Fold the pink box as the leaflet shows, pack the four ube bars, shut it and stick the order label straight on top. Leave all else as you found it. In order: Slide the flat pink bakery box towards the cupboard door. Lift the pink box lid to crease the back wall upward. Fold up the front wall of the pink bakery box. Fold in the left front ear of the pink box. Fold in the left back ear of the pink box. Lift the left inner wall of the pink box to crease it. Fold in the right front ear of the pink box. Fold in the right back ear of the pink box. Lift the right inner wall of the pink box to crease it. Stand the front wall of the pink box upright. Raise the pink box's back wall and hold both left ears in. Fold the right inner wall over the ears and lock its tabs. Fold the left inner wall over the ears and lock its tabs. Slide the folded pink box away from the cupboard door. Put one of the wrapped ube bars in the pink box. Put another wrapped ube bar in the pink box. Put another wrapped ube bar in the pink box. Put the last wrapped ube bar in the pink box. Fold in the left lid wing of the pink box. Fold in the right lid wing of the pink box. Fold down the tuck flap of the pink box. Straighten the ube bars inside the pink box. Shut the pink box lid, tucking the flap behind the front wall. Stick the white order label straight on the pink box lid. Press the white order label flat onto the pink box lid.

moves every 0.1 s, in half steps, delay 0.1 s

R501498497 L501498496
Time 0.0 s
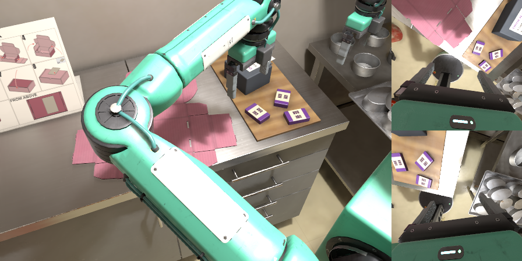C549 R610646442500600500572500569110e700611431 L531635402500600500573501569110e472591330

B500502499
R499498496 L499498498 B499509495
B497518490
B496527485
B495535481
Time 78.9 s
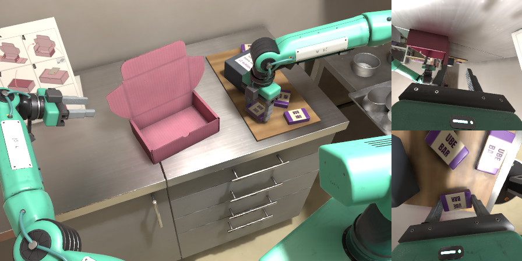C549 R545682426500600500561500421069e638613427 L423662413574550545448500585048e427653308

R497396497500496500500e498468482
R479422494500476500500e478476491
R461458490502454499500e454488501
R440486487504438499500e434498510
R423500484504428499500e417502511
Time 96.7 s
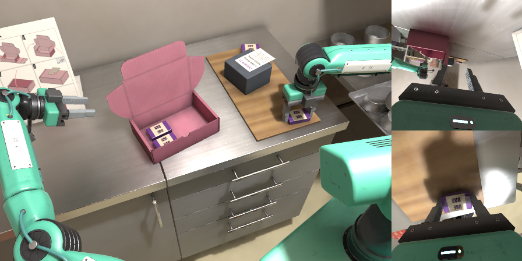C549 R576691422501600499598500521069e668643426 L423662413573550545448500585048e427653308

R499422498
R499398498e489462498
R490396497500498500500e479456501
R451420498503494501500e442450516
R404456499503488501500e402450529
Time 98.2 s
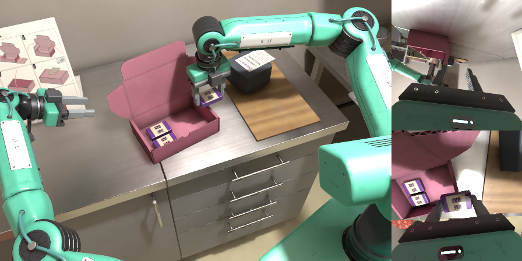C549 R500668422499600503588499548069e590622429 L423662413573550545448500585048e427653308

R436560505503494503500
R479582507
R499580509
R502566506
R503548501
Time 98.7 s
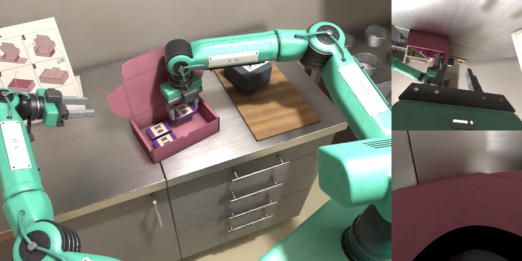C549 R488686423498600504586500551069e582631429 L423662413573550545448500585048e427653308

R502534499
R503514501
hold
hold
R502500499
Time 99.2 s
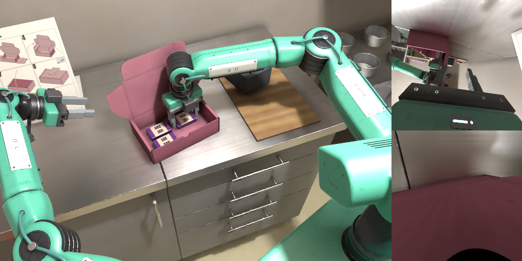C549 R488693423497600504586500551069e582634430 L423662412574550545448500585048e427653308

R502500499500500500509
hold
hold
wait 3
R504492499
R504464499
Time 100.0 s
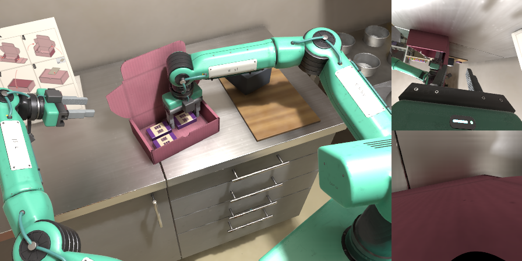C549 R488693423498600504586500551078e582634430 L423662413574550545448500585048e427653308

R502428499
R504402499e494454483
R513398502500502500500
R552422516500506500500
R596454533497512499503
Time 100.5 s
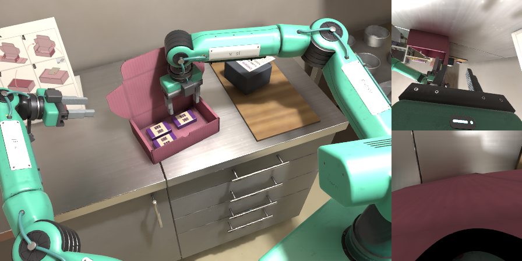C549 R492670425498600505587500549078e587623428 L423662412574550545448500585048e427653308

R625476544497516499500
R631488548498518501500e618502525
R620492560497518499500e610506518
R609494579497520499500e593514513
R585498602497520499500e565518510
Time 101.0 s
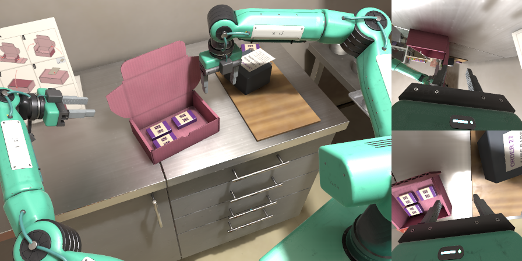C549 R522667438498600503593500536081e617624434 L423662413573550545448500585048e427653308

R564498620497520499500
R550498627499518498500
R546500628499518498500
R544500629499518498500
R543498627500518500500
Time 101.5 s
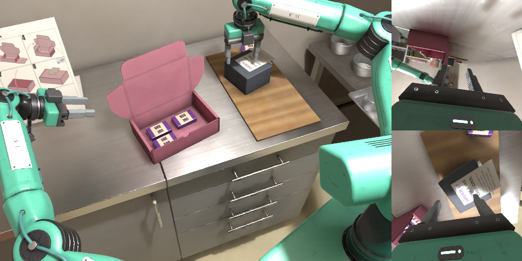C549 R538667472500600501598500518081e622629436 L423662413573550545448500585048e427653308

R543498627500520500500e454504501
R543498625499518498500
R536494610502516499500
R529498591502514499500
R518498553
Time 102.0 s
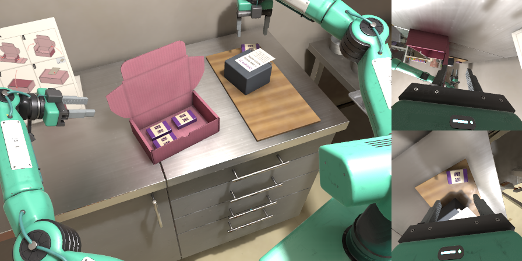C549 R548667505500600499600500502081e606631436 L423662413573551545448500585048e427653308

hold
R499498498504500499500
hold
R501502496
R499524496
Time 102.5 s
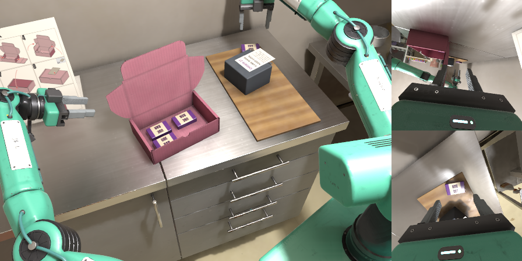C549 R550667510500600500600500500081e603631435 L423662413573550545448500585048e427653308

R497548499
R497566499
R499570498
R499560498
R499546498
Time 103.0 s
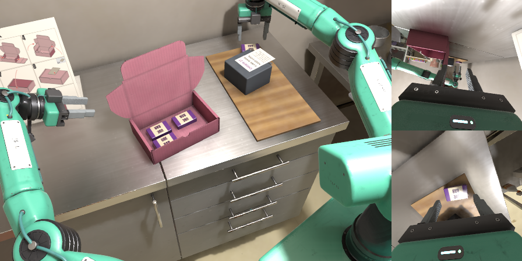C549 R549683510501600500600499500081e608638438 L423662413573551545448500585048e427653308

R499540496
R501536497
R503522497
hold
hold
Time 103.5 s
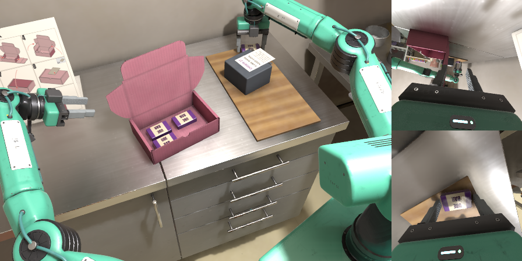C549 R549691510501600500600499500081e610642439 L423662413573550545448500585048e427653308

hold
R501498497500500500497
hold
R501498497500500500497
hold
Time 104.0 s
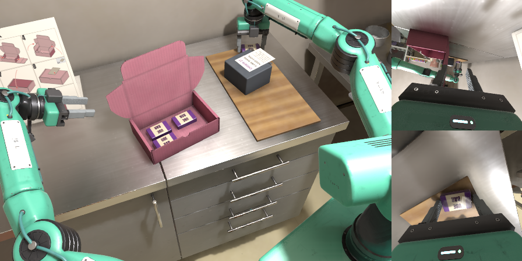C549 R549691510501600500600499500075e609642439 L423662413573550545448500585048e427653308

R501498497500500500497
hold
R501498497500500500497
hold
R501498497500500500497
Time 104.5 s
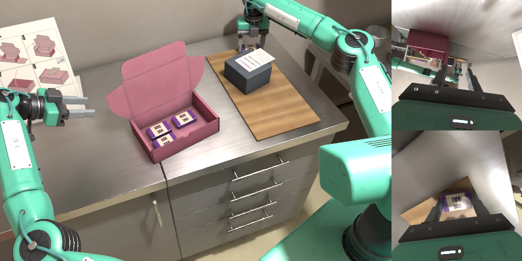C549 R549691510501600500600499500069e609642439 L423662413573550545448500585048e427653308

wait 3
R501460497
R501422497
R500396494
R497396486
R485418450500494500500
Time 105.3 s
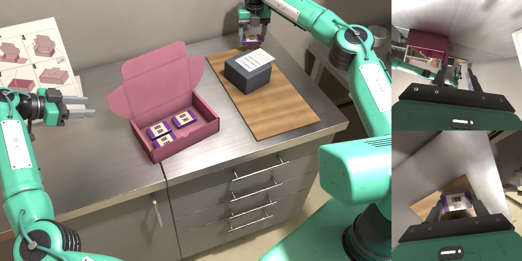C549 R549674510500600500600500500069e604634436 L423662413573550545448500585048e427653308

R473454410500488500500
R468480382500484500500e565478499
R460496370500482500500
R456502365498480501500
R456504365498480501500
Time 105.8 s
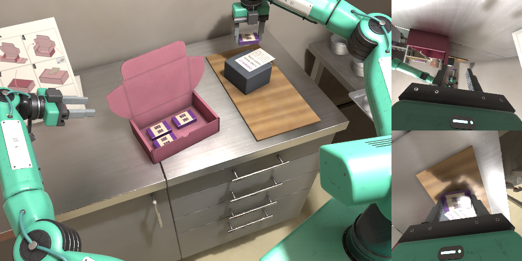C549 R540665483501600501599499513069e620628435 L423662413574550545448500585048e427653308

R458504364498482501500
R455502363498482501500e492488496
R452502366498480501500e477484495
R446504366498480501500e460486495
R430504376498480501500e437490494
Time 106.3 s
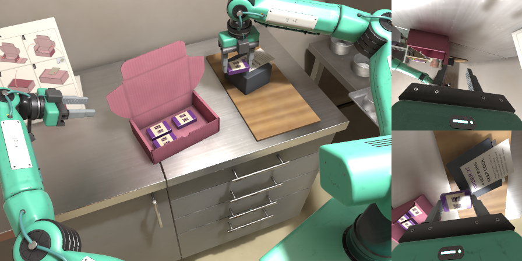C549 R526666443500600501595499532069e618624434 L423662413574550545448500585048e427653308

R415506387498482501500e415492491
R403506396498482501500e397490484
R398508406498482501500e391494478
R406520418500484500500e397504476
R422536432500486500500e413514479
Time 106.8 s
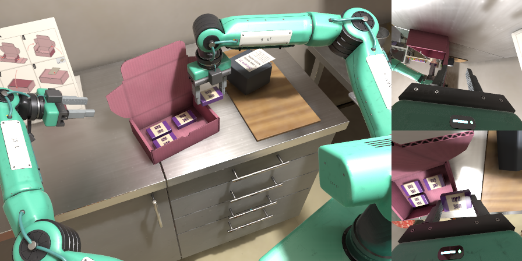C549 R500670416501600500588499548069e592622429 L423662413574550545448500585048e427653308

R457560462
R487580487
R503580501
R504566501
R504546499
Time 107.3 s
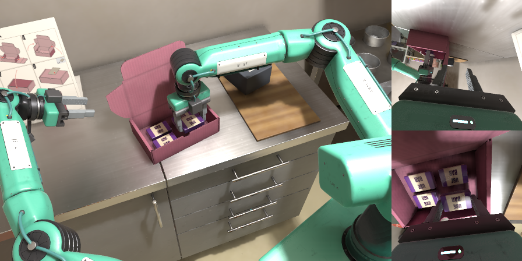C549 R494687411501600500586499551069e585630430 L423662413574550545448500585048e427653308

R502530499
R504516501
hold
hold
hold
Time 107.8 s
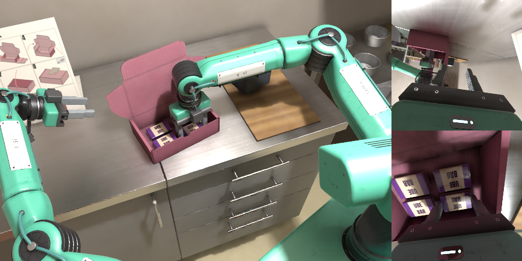C549 R494692411501600500586500551069e585633431 L423662413574550545448500585048e427653308

R502498499
hold
hold
hold
R502498499500500500509
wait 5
R504486499
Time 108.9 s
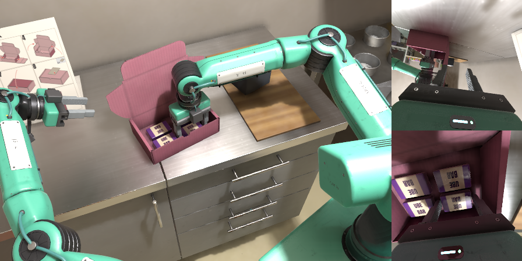C549 R494692411501600500586499551078e585633431 L423662413574550545448500585048e427653308

R504456499
R504424501
R504404501
R508402506495508504493
R520416514484532510500e535476503
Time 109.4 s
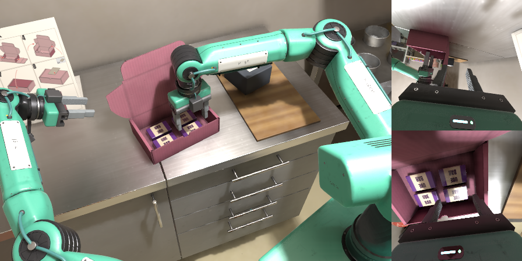C549 R495675412500600500587500550078e587625429 L423662412574550545448500585048e427653308

R530430526475554515493e558488514
R536436532470564517500e572500520
R539440533466568518493e579506520
R537440534467570520500
R534442537469568519493
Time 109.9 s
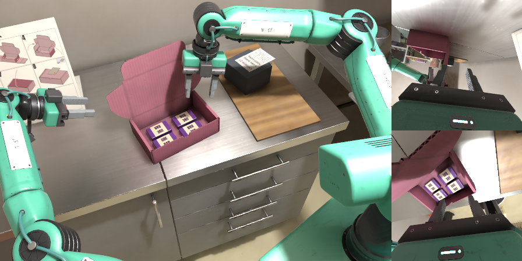C549 R503657419480596479598520495057e608623433 L423662413574550545448500585048e427653308

R527444542468566517500
R516444552463566515500
R501444565453560512500
R488448576448552509500e500516506
R477454582446548508500e482512504
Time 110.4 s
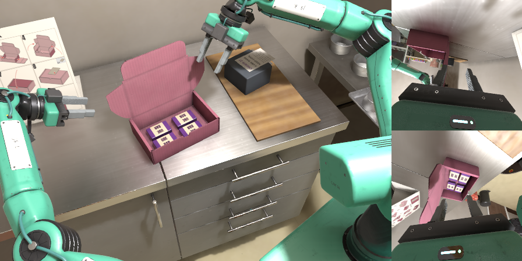C549 R506640437449579465569513429050e620627435 L423662413573550545448500585048e427653308

R469468565454540507495e472516505
R459502529470526506500
R451534493486512503494
R449550473
R450556466500502500495
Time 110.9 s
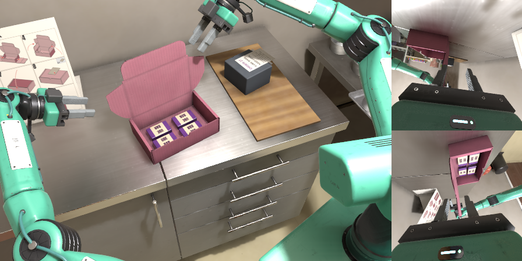C549 R494643443438567458552495415039e613632437 L423662413573550545448500585048e427653308

R455556467
R463544472503500501483
R482522485
hold
hold
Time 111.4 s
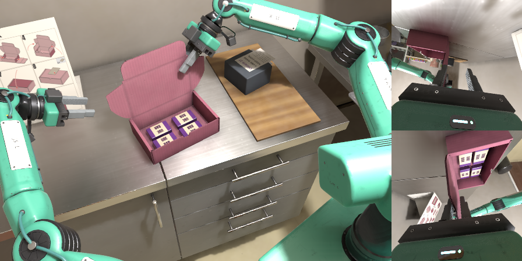C549 R486653438438567459552496415017e609635437 L423662413574550545448500585048e427653308

R504496499500500500483
hold
hold
hold
L512498504503500497500
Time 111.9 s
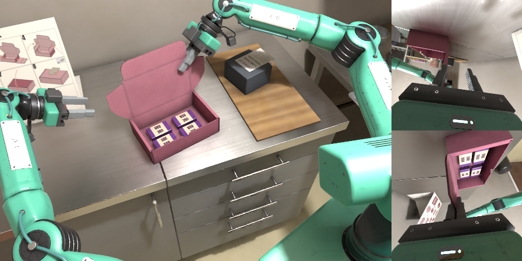C549 R487652438438567459552496415002e609635437 L423662413574550545448500585048e427653308

R504498494505500502500 L539500522507500489500
R506498492506500504500 L560504528510500486500
R504498494503500503500 L569502510509500489500
L567500486506500492500
L568498470
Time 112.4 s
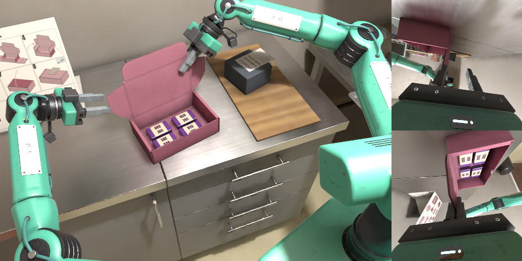C549 R487652437437567461552499415002e611635437 L437663416578540548448499585048e425660303

L571492472502500495500
L574476487507502489500
L571462510509502484500e502510506
L561454530511500482500e509508526
L552458541510500480476e515512537
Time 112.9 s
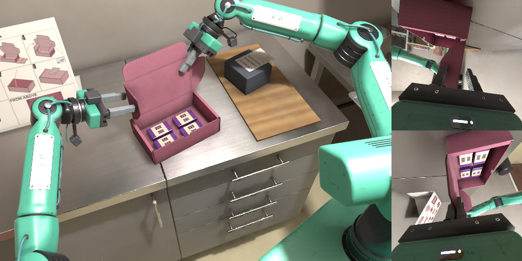C549 R487652437437567461552499415002e611635437 L455657415582529550448499585048e423663298

L546464543511500482500
L533472535509500489460
L519484519504498494500
hold
hold
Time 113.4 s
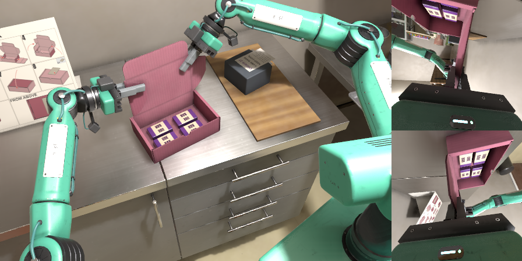C549 R488652438437567461552499415002e611635437 L462652422584519550449500586008e426665305

hold
hold
R497502492501500502522
L505494502501496497500
hold
hold
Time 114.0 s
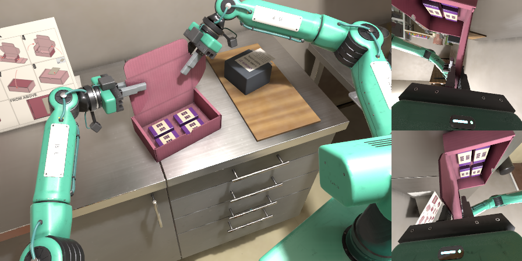C549 R487652437436567461552500415024e611635437 L462651423584518552448500585008e426665305

R510488503
R529470516
R546454531500500500508e520484497
R557448544e527488497
R559462556498500505512e526504502
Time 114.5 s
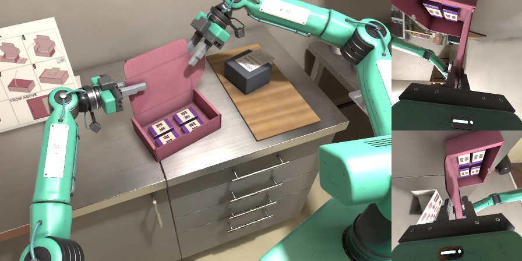C549 R496644444436566461552500415032e616632437 L462651423584518552448500585008e426665305

R550496574492500513500e524530509
R534530575487500519504
R511558551486500522500
R491572522485500524500
R478576497487500523500
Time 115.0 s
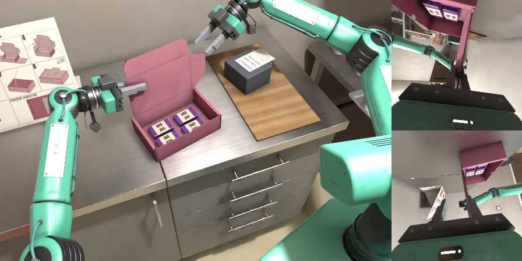C549 R502655459425547454552499414048e622647440 L462652423584519552448500585009e426665305

R479568475490500520500
R491548450494500513500
R496530432
R490508421500500500500e518496498
R477504421
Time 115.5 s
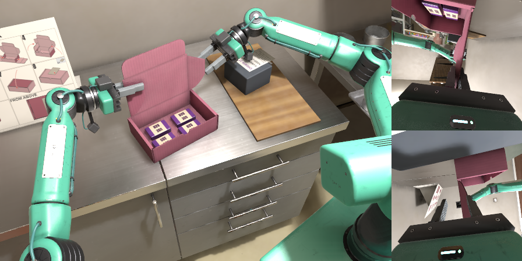C549 R501663445422538451553499415048e630656440 L461651422583518552447499585008e426665304

R465490434
R455476450
R449468462
R444464466501498502476
R443464469
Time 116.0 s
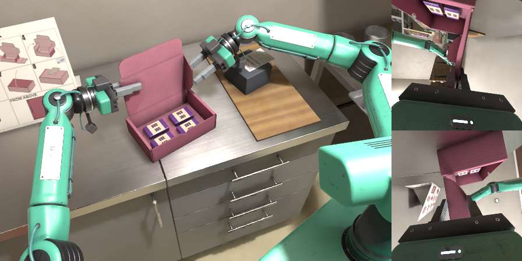C549 R492658439421540454550499413034e624652440 L458650421583517553447499585009e425665303

R449470469501494504474
R461480465
hold
hold
R469492460499492504519
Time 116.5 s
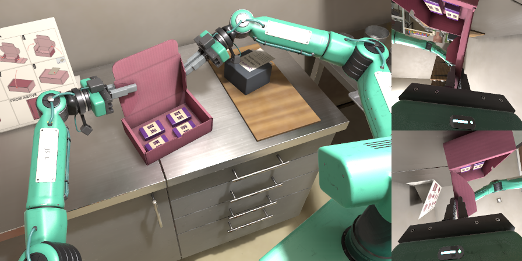C549 R489656440421540455549500413007e621650440 L456650420584516552447499585009e425665302

hold
hold
hold
R472478461500492500500
R474450460506490492500
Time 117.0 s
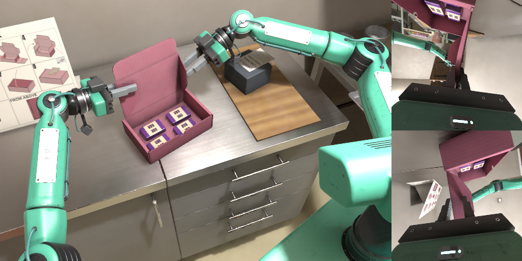C549 R489653440421542456548499412027e621649440 L457650420583517553446500584009e425665302

R472424457511490483500e441426488
R467412454514490478500e428410480
R461410454515490476505e414410472
R456416458514492474500e401414464
R461424484513496477507
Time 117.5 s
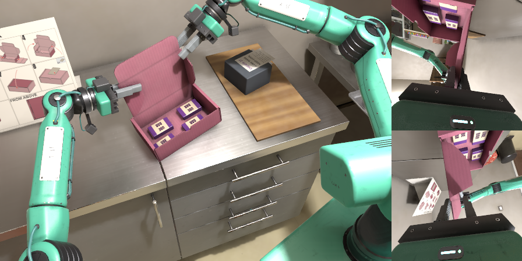C549 R482630434434564460551499414039e606626434 L462651423584519551448500585009e426664305

R466434512511498482500
R456458526509498489509
R448488539504500494500
R454514539
R475544521
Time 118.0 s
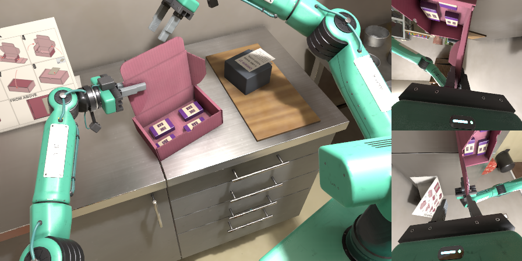C549 R470625441440571462552499415048e583619425 L462651423584518552448500585009e426665305

R499550496
R523528467
R534514446
R537520441e561500519
R532538445
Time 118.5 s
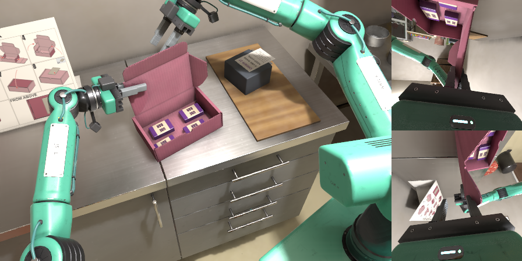C549 R475634434439570464551500414047e595622430 L463652422585519549451498587009e426665305

R523556456
R515554470
R507534483
hold
hold
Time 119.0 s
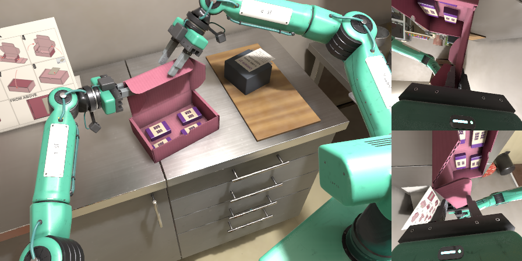C549 R478643427439570463552500414048e601625433 L462652423583519552447499585009e426664304

hold
R507468502506492500500
R513438500515484499503
R517434488525478498500
R519452476533472497504
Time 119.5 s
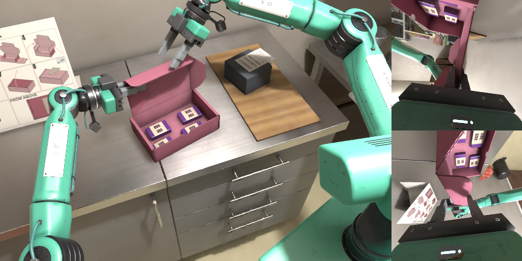C549 R480634427444574464560507421051e599620430 L462651423584519551448499585009e426664305

R522474459543462496500e486460477
R526498445553454495505e494460477
R526508440559450495500
R526510445559450495506
R519520451557452493500
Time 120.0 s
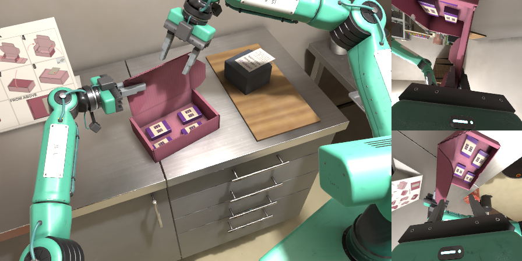C549 R487633412460591488589536470066e599609425 L462651423584518552448500585009e426665305

R513534458554450492512
R504558467547448484500
R495582474544446474512e451502487
R488600479543444471500e442506484
R486604484543444471507e440512485
